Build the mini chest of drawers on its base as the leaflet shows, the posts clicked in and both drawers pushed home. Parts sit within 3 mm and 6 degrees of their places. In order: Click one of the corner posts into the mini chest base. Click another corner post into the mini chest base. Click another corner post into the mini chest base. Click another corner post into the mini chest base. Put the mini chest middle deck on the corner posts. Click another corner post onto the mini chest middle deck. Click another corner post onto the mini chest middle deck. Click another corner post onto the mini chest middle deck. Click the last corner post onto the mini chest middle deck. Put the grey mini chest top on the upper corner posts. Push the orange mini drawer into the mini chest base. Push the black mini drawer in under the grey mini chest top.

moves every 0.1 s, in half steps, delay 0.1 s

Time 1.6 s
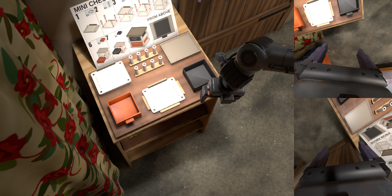C566 R547724455494600493400494496094e588625516 L541724348493599511600507502094e611625313

hold
B505500500
B517500500
B531501500
B544501500
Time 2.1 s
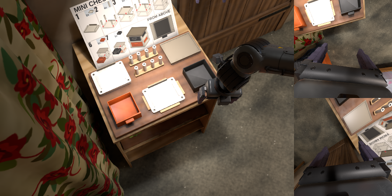C566 R541724452494600493400494496094e581625513 L536725345493599511600507502094e605625310

B552501500
B554501500
B550501500
B540501500
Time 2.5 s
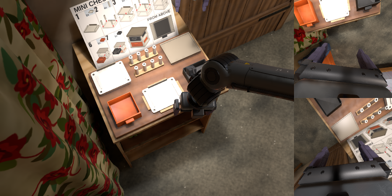C566 R522724443494600493400493496094e566625505 L517724336493599511600507502094e589625302

B527501500
B511501500
hold
hold
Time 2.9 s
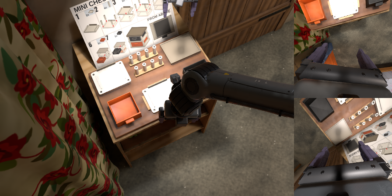C566 R513724438494600493400494496094e554625499 L508724331493599511600506502094e578625296

hold
hold
hold
hold
